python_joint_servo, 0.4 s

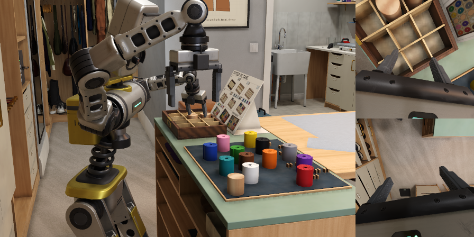R joints 162 51 -139 72 -56 116 -115, 378 -413 391, 0 0 -100, 81 59 0, 110. L joints 107 117 -95 117 -112 96 68, 242 589 114, 12 35 -93, 95 -32 0, 74. Torso joints 425. Base. Camera 532 -1431 602, -18 95 -24, 98 19 -1
right.servo_j([2.835, 0.882, -2.418, 1.261, -0.985, 2.017, -2.015])
right.gripper.move(0.110)
left.servo_j([1.874, 2.046, -1.650, 2.042, -1.963, 1.669, 1.189])
left.gripper.move(0.074)
torso.move(0.425)
base.move(0.000, 0.000, 0.000)

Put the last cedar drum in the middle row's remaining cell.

left.servo_j([1.900, 1.876, -1.711, 2.242, -1.858, 1.758, 1.499])
